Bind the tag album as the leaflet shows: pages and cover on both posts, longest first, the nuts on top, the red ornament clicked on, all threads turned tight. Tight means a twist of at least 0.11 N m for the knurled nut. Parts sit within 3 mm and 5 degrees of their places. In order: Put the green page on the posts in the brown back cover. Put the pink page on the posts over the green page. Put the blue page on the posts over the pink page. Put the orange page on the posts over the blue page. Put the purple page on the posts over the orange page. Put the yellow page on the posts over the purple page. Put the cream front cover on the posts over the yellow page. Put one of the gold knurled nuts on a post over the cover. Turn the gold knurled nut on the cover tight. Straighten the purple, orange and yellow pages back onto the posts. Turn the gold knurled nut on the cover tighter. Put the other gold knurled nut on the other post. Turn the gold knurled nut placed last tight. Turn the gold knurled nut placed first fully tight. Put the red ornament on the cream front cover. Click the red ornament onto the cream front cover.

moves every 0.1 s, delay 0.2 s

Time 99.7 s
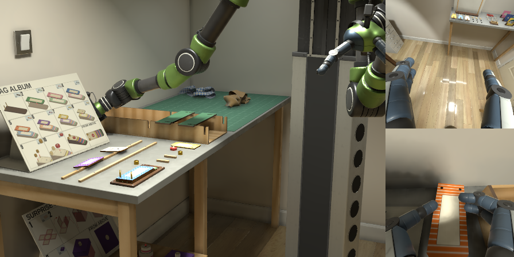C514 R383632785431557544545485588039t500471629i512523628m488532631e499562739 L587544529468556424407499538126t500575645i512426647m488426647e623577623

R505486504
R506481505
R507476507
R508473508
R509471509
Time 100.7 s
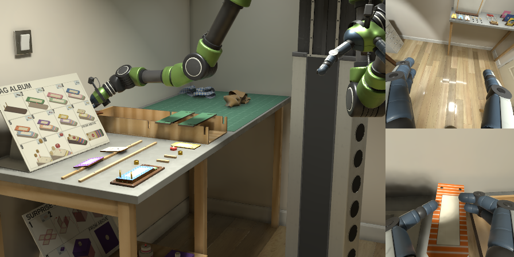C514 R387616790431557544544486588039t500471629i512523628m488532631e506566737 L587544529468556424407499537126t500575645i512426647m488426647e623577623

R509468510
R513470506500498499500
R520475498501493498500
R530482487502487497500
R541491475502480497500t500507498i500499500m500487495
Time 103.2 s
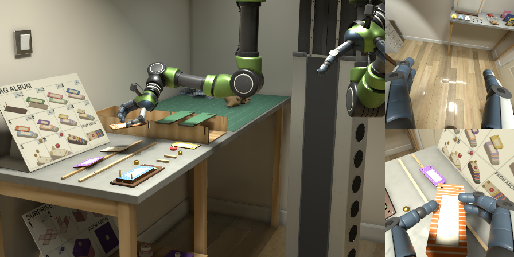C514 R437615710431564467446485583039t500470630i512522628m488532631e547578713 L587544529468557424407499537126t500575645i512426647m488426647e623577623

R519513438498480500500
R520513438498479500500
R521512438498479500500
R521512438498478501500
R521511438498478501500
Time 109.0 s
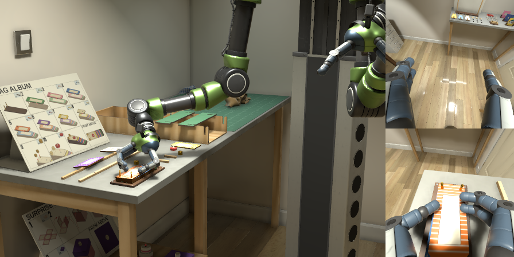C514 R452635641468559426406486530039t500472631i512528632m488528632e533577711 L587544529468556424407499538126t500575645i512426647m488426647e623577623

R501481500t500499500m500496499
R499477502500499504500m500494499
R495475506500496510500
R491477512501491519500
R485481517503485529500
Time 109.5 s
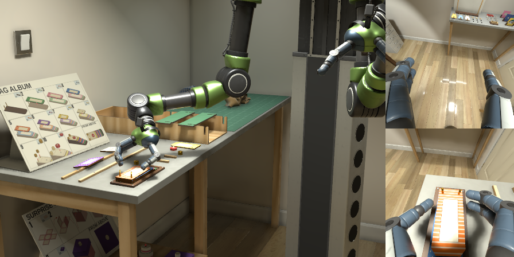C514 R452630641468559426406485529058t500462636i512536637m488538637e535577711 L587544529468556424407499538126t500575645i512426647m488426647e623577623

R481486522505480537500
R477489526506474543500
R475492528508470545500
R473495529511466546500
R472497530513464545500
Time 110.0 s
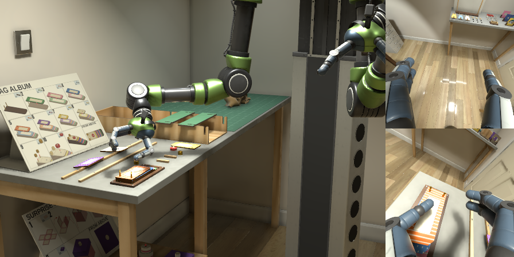C514 R446622647463548421415448509057t500462635i512536637m488537637e535577712 L587544529468556424407499538126t500575645i512426647m488426647e623577623

R472499530516461543500
R472500529518459540500
R473500529520457537500
R473501528522456535500
R473501527524455532500
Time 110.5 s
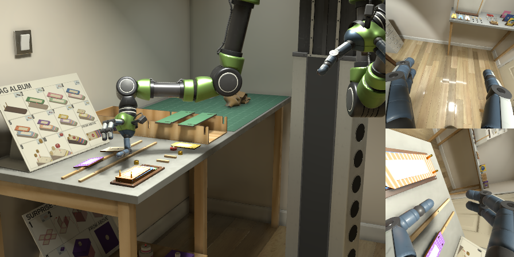C514 R435621658478543413467412465057t500462635i512536637m488537637e527576712 L587544529468556424407499538126t500575645i512426647m488426647e623577623

R473502527526455529500
R473503525527455526500
R474504524528456523500
R476505522529458520500
R477505521529460517500
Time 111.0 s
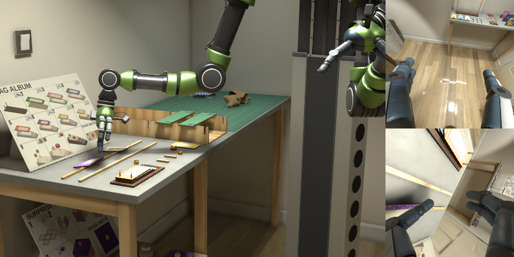C514 R424622669506566425535428440057t500462635i512536637m488537637e513572710 L587544529468556424407499538126t500575645i512426647m488426647e623577623

R478507520529462515500
R481509518528465512500
R484510515526470510500
R487510512521476507500
R490511509516482505500
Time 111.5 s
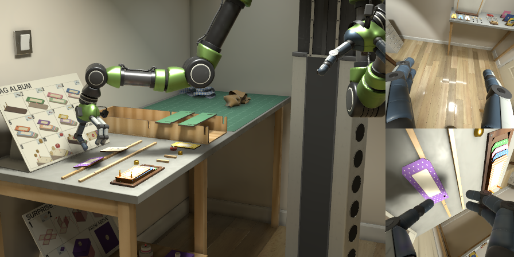C514 R415626678519591464580464451057t500462635i512536637m488537637e503568706 L587544529468556424407499538126t500575645i512426647m488426647e623577623

R493510506511487503500
R497508504507492502500
R499506503
R500503502502499501500
R501501501
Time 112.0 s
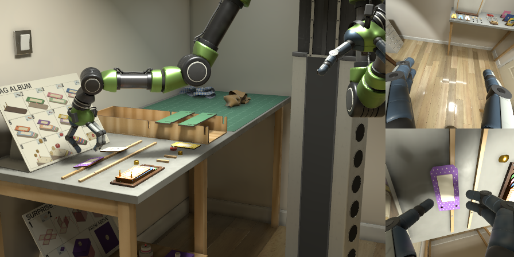C514 R411631682519598491592479468057t500462635i512536637m488537637e500566703 L587544529468556424407499538126t500575645i512426647m488426647e623577623

hold
hold
hold
hold
hold
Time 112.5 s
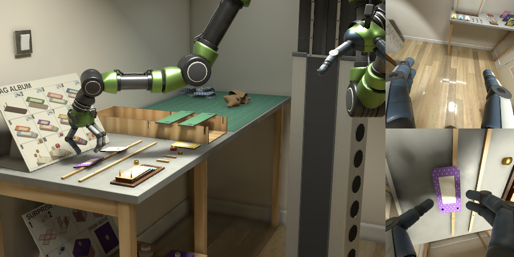C514 R411632682518598492593480468057t500462635i512536637m488537637e500566703 L587544529468556424407499538126t500575645i512426647m488426647e623577623

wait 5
R500508500500499501500t500498502i500502502m500501502
R500515500500499502500
R502519499t500499502
R503518499
R503515499
R503511499
R502507500
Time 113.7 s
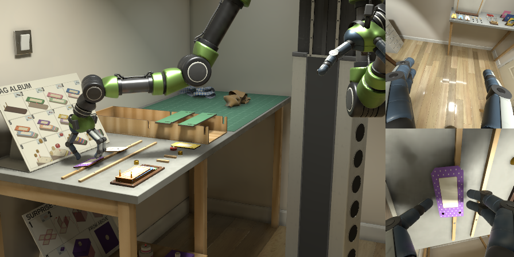C514 R411637682517598492593481469060t500461637i512538638m488538639e501566703 L587544529468556424407499538126t500575645i512426647m488426647e623577623

hold
hold
hold
hold
R502504500t500508492i500491492m500492492
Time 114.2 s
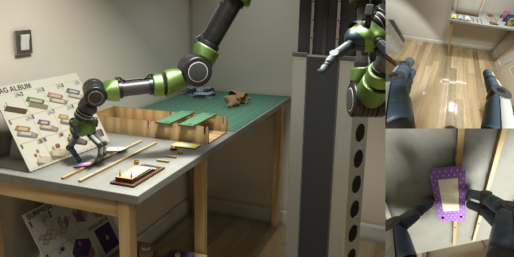C514 R411639682516598493593483469059t500462637i512538638m488538639e501566703 L587544529468556424407499538126t500575645i512426647m488426647e623577623

R503506500t500511492i500488492m500488492
R503506500t500511493i500488493m500489493
R502504500t500499501i500501501m500501501
Rt500501501i500500501m500501501
Rt500504498i500496497m500497497
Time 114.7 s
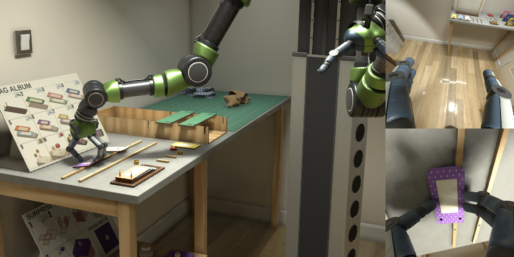C514 R412641682516598493593482469045t500469630i512531632m488530632e501566702 L587544529468556424407499538126t500575645i512426647m488426647e623577623

Rt500503497i500497497m500497497
hold
hold
hold
R502499501t500505499i500496499m500496499
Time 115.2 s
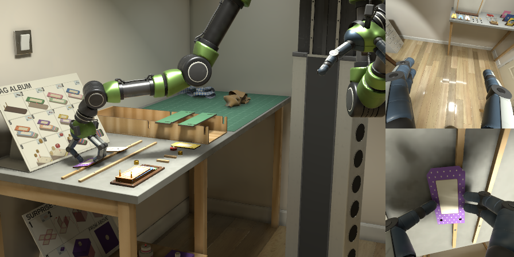C514 R412641682516598492593482469045t500469629i512531630m488531630e501566702 L587544529468556424407499538126t500575645i512426647m488426647e623577623

R502496501
R505490499500500500500t500506498i500495499m500495499
R509485496500500501500t500507498i500494499
R517482491501501502500
R527482485502502503500t500509497i500493498m500493498
R537483479502502504500
R545484474502502504500
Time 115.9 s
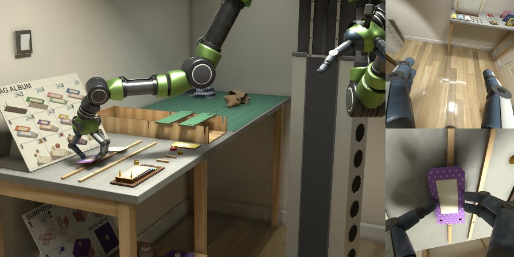C514 R415637680515599493593483468045t500469629i512531631m488531631e504568703 L587544529468556424407499537126t500575645i512426647m488426647e623577623

R550486471502502504500t500511496i500492497m500492497
R552488470503503505500
R553490470503503505500t500512495i500491497m500491497
R553491470503503505500
R553492470503503504500t500513495i500490497m500490497
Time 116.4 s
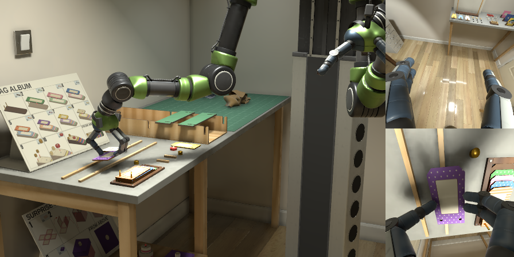C514 R433631669508600496593491464045t500469629i512531631m488531631e520574703 L587544529468556424407499537126t500575645i512426647m488426647e623577623

R552494470503503504500
R547496473502502504500t500514494i500489496m500489496
R540498477502502504500
R527502481t500515493i500488496m500488496
R514504485
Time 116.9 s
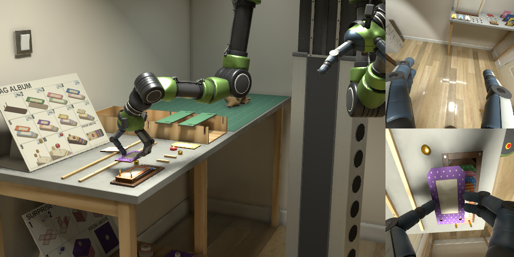C514 R453629657501600500592499461045t500469629i512531631m488531631e534577705 L587544529468557424407499537126t500575645i512426647m488426647e623577623

R505505490
R501504493
hold
hold
hold
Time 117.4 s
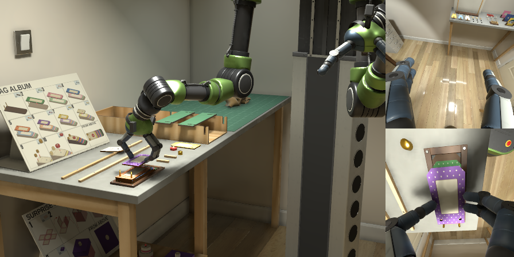C514 R457631652500600501592501460045t500469629i512531631m488531631e535577705 L587544529468557424407499538126t500575645i512426647m488426647e623577623

hold
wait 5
R496501493
R492501484499501500500
R490502480
R490502480
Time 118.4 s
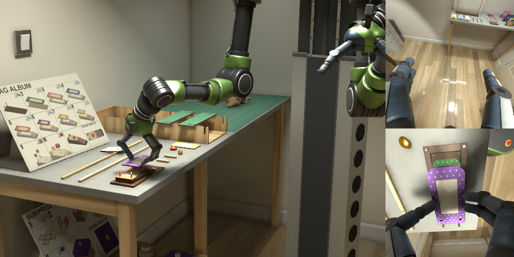C514 R457631651500600501592500460045t500469629i512531631m488531631e535577704 L587544529468556424407499538126t500575645i512426647m488426647e623577623

R493501485
R496501491
R498501496
R500502499
R500502500
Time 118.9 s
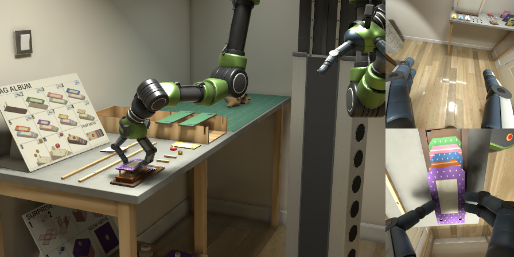C514 R454632644500600500591500459045t500469629i512531631m488531631e530575699 L587544529468557424407499538126t500575645i512426647m488426647e623577623

R500503501
R500504501
R500505501
hold
hold
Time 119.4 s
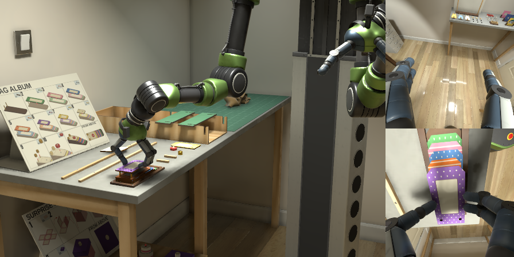C514 R453633644500600500591500459045t500469629i512531631m488531631e530575698 L587544529468557424407499538126t500575645i512426647m488426647e623577623

hold
hold
R500503501
R500506501
R501508501
R501509501
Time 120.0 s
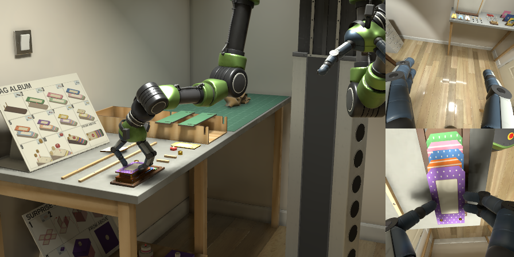C514 R453634644500600500591500459045t500469629i512531631m488531631e530575698 L587544529468556424407499538126t500575645i512426647m488426647e623577623

hold
Rt500512496i500497499m500483494
hold
hold
Rt500509497i500499500m500486495
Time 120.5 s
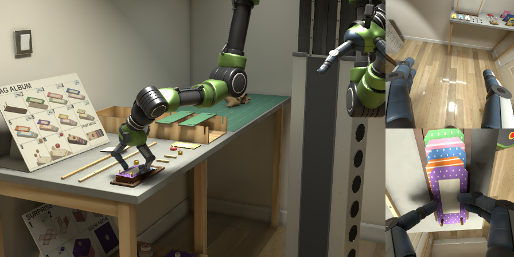C514 R453637644500600500591500459037t500472627i512519627m488534632e529575698 L587544529468557424407499538126t500575645i512426647m488426647e623577623

Rt500503499i500499500m500495499
Rt500499499i500501500m500501501
Rt500498499i500503500m500503503
Rt500496501i500505500m500503505
Rt500495504i500506500m500505506
Rt500494508i500512508m500503508
Rt500493508m500503504
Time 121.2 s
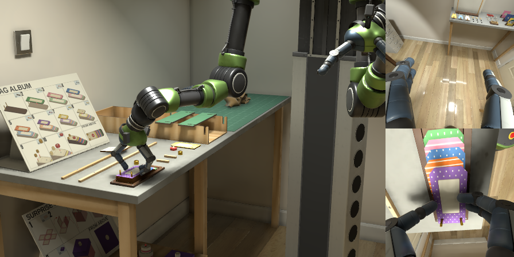C514 R453637644500600500591500459041t500470628i512521627m488536635e529575698 L587544529468556424407499538126t500575645i512426647m488426647e623577623

Rt500495506i500512510m500499500
Ri500510507
Ri500512507
Ri500513506
Ri500515507
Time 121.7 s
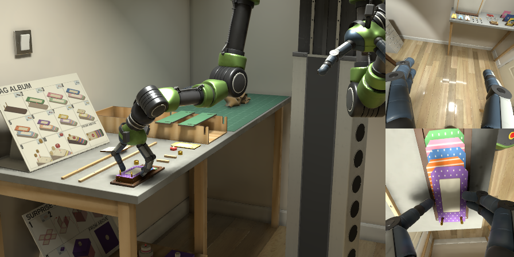C514 R453636644500600500591500459055t500461637i512529634m488538639e529575698 L587544529468556424407499538126t500575645i512426647m488426647e623577623

R502503501i500517506
R502502501i500518506
R502501501i500518505
R502500501i500517504
R501495501i500505501
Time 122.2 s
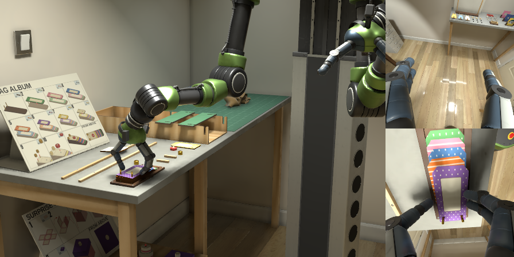C514 R453635644500600500591500459057t500461637i512534638m488538639e529575698 L587544529468556424407499538126t500575645i512426647m488426647e623577623

R501489501i500493498
R501490501i500490497
hold
Ri500496499
hold
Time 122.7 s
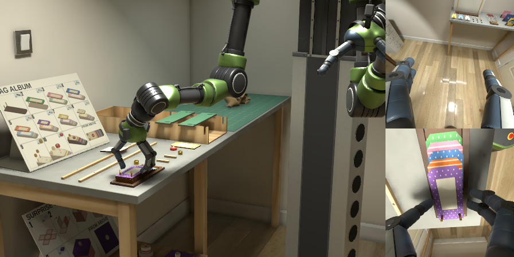C514 R453634644500600500591500459062t500461637i512542640m488538639e530575698 L587544529468556424407499537126t500575645i512426647m488426647e623577623

hold
hold
R500496501i500499500
R500491501t500504500i500497500m500498500
R500486501t500501500i500499500m500500499
R501483501t500504499i500497499m500497499
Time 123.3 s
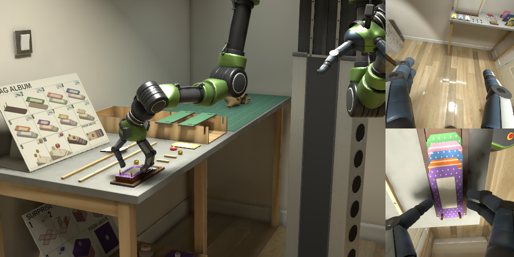C514 R453633643500600500591500459060t500461637i512538639m488538639e530575698 L587544529468557424407499538126t500575645i512426647m488426647e623577623

R501486501t500506498i500495499m500495499
R501491501t500509497i500493498m500493499
Rt500506498m500495499
Rt500494500i500503499m500503499
hold
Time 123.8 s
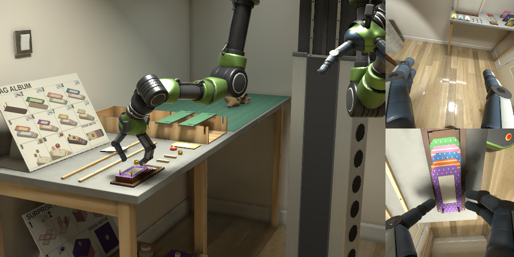C514 R453628643500600500591500459048t500468636i512533638m488533638e530575698 L587544529468556424407499538126t500575645i512426647m488426647e623577623

hold
R500498501 L501498501
R500493501e499493500 L501493501e500493500
R500485501e499485500 L501485501e500485500
R500477501e499477500 L500476501e500477499
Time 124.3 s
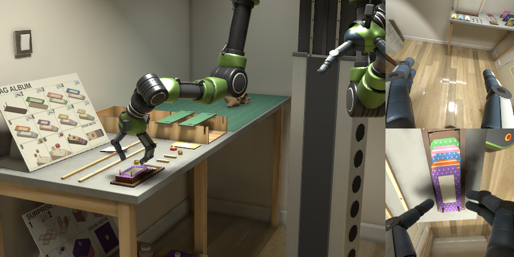C514 R453628644500600500591500459056t500463636i512536637m488536637e530575698 L587544529468557424407499538126t500575645i512426647m488426647e623577623

R500469501e499473499 L500469502e500473496
R501466501e499472499 L500465502e500471494
R501467501e499472499 L501467501e500471496
R501470501e499471499 L501470501e500471498
R500470501e499471499 L501470501e500471499
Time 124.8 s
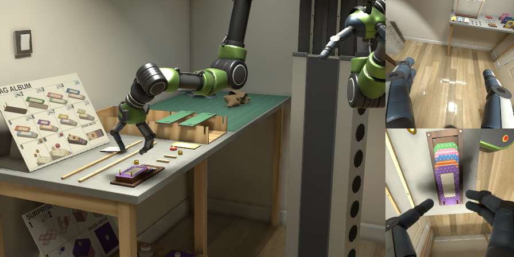C514 R453618644500600500591500459057t500462636i512536637m488536637e530567698 L587535529468556424407499537126t500575645i512426647m488426647e623569622

R500471501e499471499 L500471501e500471500
R500471501e499471499 L500471502e500471500
R500472501e499471499 L500472502e500472500
R500472501e499472499 L501472502e500472500
R500472501e499472500 L501472501e500472500
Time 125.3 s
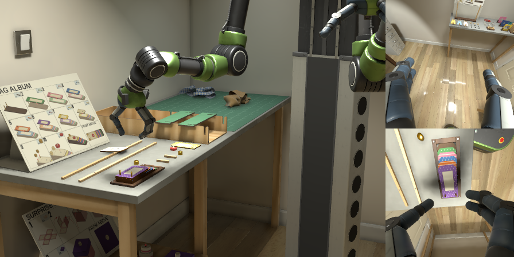C514 R453607644500600500591500459057t500462636i512536637m488536637e530556698 L587523529468557424407499538126t500575645i512426647m488426647e623557621

R501475501e500472500 L501475501e500472503
R501482501e500476500 L501482501e500477506
hold
hold
hold
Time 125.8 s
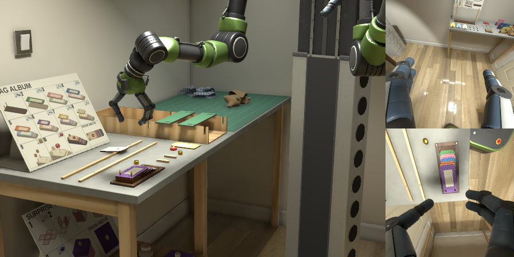C514 R453597644500600500591500459057t500462636i512536637m488536637e530545698 L587513529468556424407499538126t500575645i512426647m488426647e623546622

L500498501
hold
hold
hold
B501501498
B505505491
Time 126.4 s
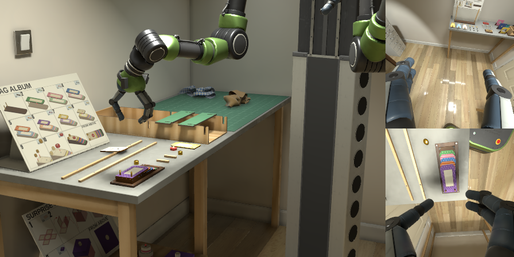C514 R453596644500600500591500459057t500462636i512536637m488536637e530543698 L587512529468557424407499538126t500575645i512426647m488426647e623545623

B511512479
B518519467
B525524456
B530529446
B535534437
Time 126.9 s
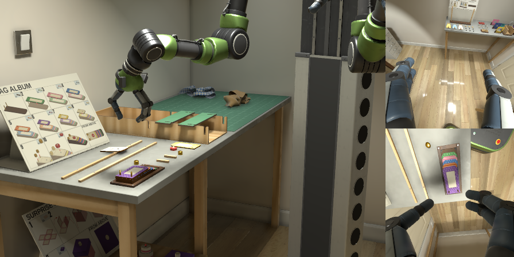C514 R450596647500600500588500452057t500462636i512536637m488536637e531543694 L575512523463556426410499545126t500575645i512426647m488426647e616545610

B538537431
B541538427
B542539425
B542539425
B541538427
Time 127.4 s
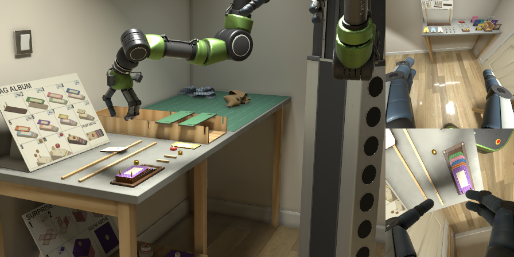C514 R443596656500600500575500434057t500462636i512536637m488536637e532543685 L536512506447557437423499564126t500575645i512426647m488426647e598545585

B539536431
B535534437
B530530445
B525524454
B519518465
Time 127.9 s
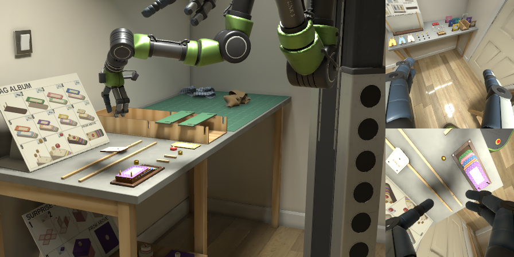C514 R436596669500600500554500416057t500462636i512536637m488536637e530543674 L485513500432557454443499582126t500575645i512426647m488426647e567545559

B512512478
B505506490
hold
hold
hold
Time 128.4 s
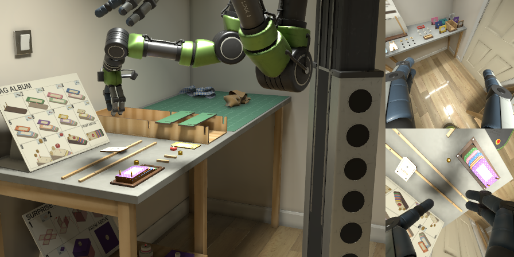C514 R434596675500600500544500410057t500462636i512536637m488536637e529543669 L464513502427557462453499588126t500575645i512426647m488426647e552545551

hold
hold
hold
hold
hold
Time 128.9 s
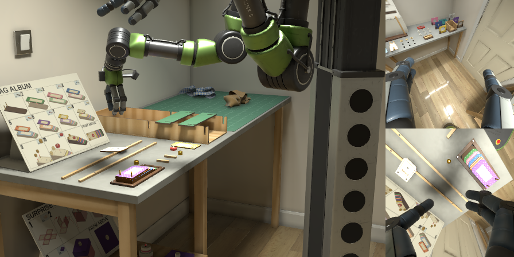C514 R435596675500600500544500410057t500462636i512536637m488536637e529543669 L465512502427557462453499588126t500575645i512426647m488426647e552545551

hold
hold
hold
hold
R503501503497504502500
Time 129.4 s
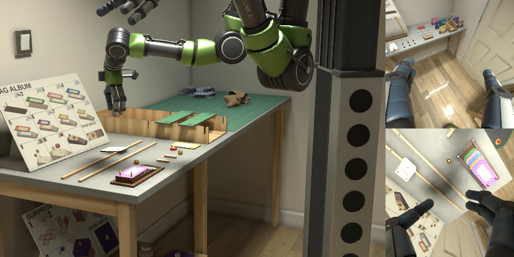C514 R435596675500600500544500410057t500462636i512536637m488536637e529543669 L465512502427556462453499588126t500575645i512426647m488426647e552545551

R507503506494510504500
R512507511490518506500
R517510516486525508500
R521513521481534511500
R525516524478542513500
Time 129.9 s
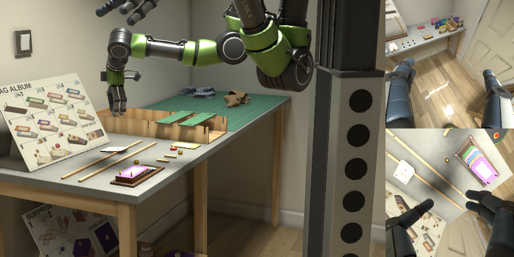C514 R437597677495600493533495406057t500462636i512536637m488536637e533544670 L465512502427557462453499588126t500575645i512426647m488426647e552545551

R527517525477547514500
R528518526477550514500
R529519525478552513500
R528519525479553511500
R528519524480554509500
